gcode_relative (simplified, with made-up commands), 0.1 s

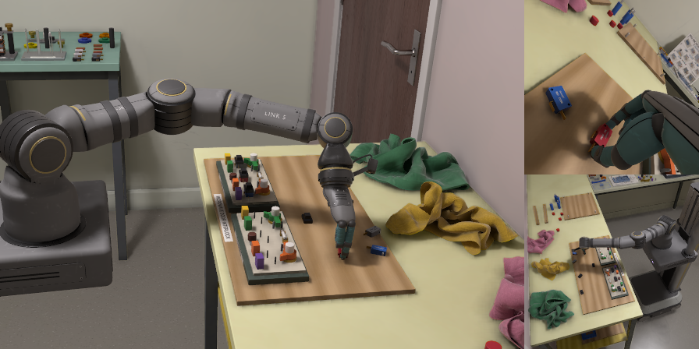R 591 -122 23, 0 0 -100, -19 -98 0, 15, tips 13 20 104, 13 59 106, 5 36 63. Base. Camera 169 -1134 676, 23 88 -43, 97 -23 4

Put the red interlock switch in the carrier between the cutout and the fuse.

G91 G1 X0.0 Y0.0 Z0.0 A0.0 B0.0 C0.0 S11.0
M100 (thumb) 0.1 1.1 -0.4
M100 (index) 0.0 -1.9 -0.7
